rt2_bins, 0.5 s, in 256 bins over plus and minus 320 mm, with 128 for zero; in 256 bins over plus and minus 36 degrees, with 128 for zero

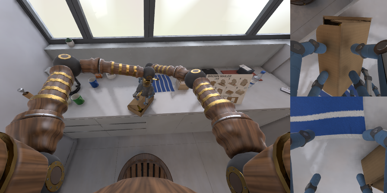R 860 1 43, 10 15 -98, -71 71 4, 141, tips 0 -80 179, 80 0 179, 0 80 179, -80 0 179. L 619 14 165, 7 13 -99, -25 96 11, 81, tips 0 49 179, 50 0 179, -1 -51 179, -50 0 179. Base. Head 0 52. Camera 115 0 828, 62 0 -79, 0 -100 0

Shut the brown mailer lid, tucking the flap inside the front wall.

0 124 123 127 126 128 128 70 128 128 128 128 128 128 128 128 128 128 128 128 128 128 128 129 128 121 153 128 128 128 128 128 128 128 128 128 128 128 128 128 128 128 128 128
